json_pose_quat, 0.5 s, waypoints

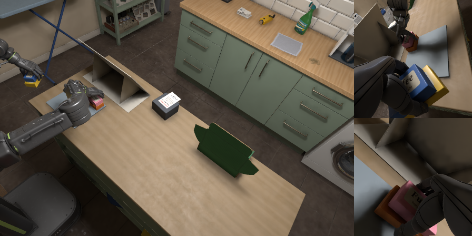R 617 -46 886, 0 -1 -100, 100 -2 0, 73, tips 13 -4 105, 17 82 106, 3 83 105, -11 83 102, -24 82 89. L 461 231 976, 0 0 -100, -58 82 0, 50, tips 13 -7 105, 18 -70 105, 4 -70 106, -10 -71 102, -23 -66 92. Base. Camera 168 -845 1918, 52 28 -81, 60 -79 12
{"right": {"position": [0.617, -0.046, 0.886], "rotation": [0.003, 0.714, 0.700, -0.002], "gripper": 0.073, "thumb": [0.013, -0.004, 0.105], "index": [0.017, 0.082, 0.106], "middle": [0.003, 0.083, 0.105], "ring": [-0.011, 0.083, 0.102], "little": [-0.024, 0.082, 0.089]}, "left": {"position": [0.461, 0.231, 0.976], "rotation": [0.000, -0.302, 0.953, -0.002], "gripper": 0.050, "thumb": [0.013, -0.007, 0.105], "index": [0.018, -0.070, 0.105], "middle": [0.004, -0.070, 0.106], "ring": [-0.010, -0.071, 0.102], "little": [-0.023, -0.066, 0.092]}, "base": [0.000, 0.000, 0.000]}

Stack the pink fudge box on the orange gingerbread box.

{"right": {"position": [0.617, -0.047, 0.875], "rotation": [0.001, 0.715, 0.699, -0.002], "index": [0.017, 0.082, 0.105], "middle": [0.003, 0.082, 0.106]}, "left": {"position": [0.462, 0.231, 0.977], "rotation": [-0.001, -0.305, 0.952, -0.001], "gripper": 0.036, "thumb": [0.012, -0.026, 0.103], "index": [0.017, -0.059, 0.104], "middle": [0.003, -0.065, 0.105], "ring": [-0.010, -0.069, 0.102]}}
